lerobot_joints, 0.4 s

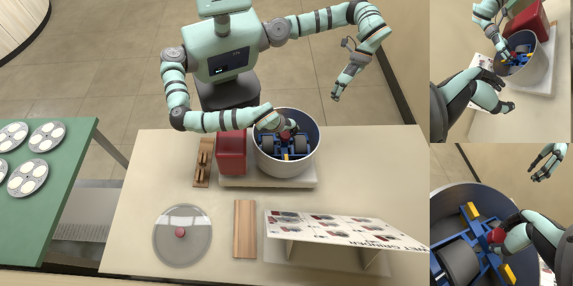R joints 98 30 -61 79 122 -78 -2, 527 93 208, 1 0 -100, -1 100 0, 33, tips 13 17 104, 18 62 106, 3 63 105. L joints 68 96 -30 107 143 -85 -1, 485 304 305, 5 3 -100, -53 85 0, 37, tips 13 -14 104, 18 -64 105, 3 -64 106. Torso joints 160. Base. Camera 959 -200 985, -53 3 -84, 27 95 -13
{"right_j1.pos": 98.1, "right_j2.pos": 29.8, "right_j3.pos": -61.1, "right_j4.pos": 78.7, "right_j5.pos": 121.7, "right_j6.pos": -78.3, "right_j7.pos": -1.7, "right_grip.pos": 41, "right_thumb_x.pos": 13.1, "right_thumb_y.pos": 17.0, "right_thumb_z.pos": 104.4, "right_index_x.pos": 17.6, "right_index_y.pos": 62.2, "right_index_z.pos": 105.5, "right_middle_x.pos": 2.7, "right_middle_y.pos": 62.6, "right_middle_z.pos": 105.1, "left_j1.pos": 67.6, "left_j2.pos": 96.2, "left_j3.pos": -30.4, "left_j4.pos": 107.3, "left_j5.pos": 142.9, "left_j6.pos": -84.7, "left_j7.pos": -0.5, "left_grip.pos": 46, "left_thumb_x.pos": 12.6, "left_thumb_y.pos": -14.5, "left_thumb_z.pos": 104.4, "left_index_x.pos": 17.7, "left_index_y.pos": -64.1, "left_index_z.pos": 105.0, "left_middle_x.pos": 2.9, "left_middle_y.pos": -63.9, "left_middle_z.pos": 105.5, "t1.pos": 160.3, "forward.pos": 0.0, "left.pos": 0.0, "turn_left.pos": 0.0}

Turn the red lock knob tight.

{"right_j1.pos": 103.0, "right_j2.pos": 34.9, "right_j3.pos": -70.4, "right_j4.pos": 90.1, "right_j5.pos": 103.4, "right_j6.pos": -67.0, "right_j7.pos": 33.2, "right_grip.pos": 22, "right_thumb_x.pos": 15.2, "right_thumb_y.pos": 45.1, "right_thumb_z.pos": 95.2, "right_index_x.pos": 16.7, "right_index_y.pos": 42.2, "right_index_z.pos": 100.2, "right_middle_x.pos": 3.4, "right_middle_y.pos": 51.8, "right_middle_z.pos": 102.0, "left_j1.pos": 67.5, "left_j2.pos": 96.0, "left_j3.pos": -30.5, "left_j4.pos": 107.3, "left_j5.pos": 142.6, "left_j6.pos": -84.6, "left_j7.pos": -0.6, "left_grip.pos": 46, "left_thumb_x.pos": 12.7, "left_thumb_y.pos": -14.2, "left_thumb_z.pos": 104.4, "left_index_x.pos": 17.7, "left_index_y.pos": -64.2, "left_index_z.pos": 105.0, "left_middle_x.pos": 3.0, "left_middle_y.pos": -63.2, "left_middle_z.pos": 105.5, "t1.pos": 161.2, "forward.pos": 0.0, "left.pos": -0.1, "turn_left.pos": 0.0}
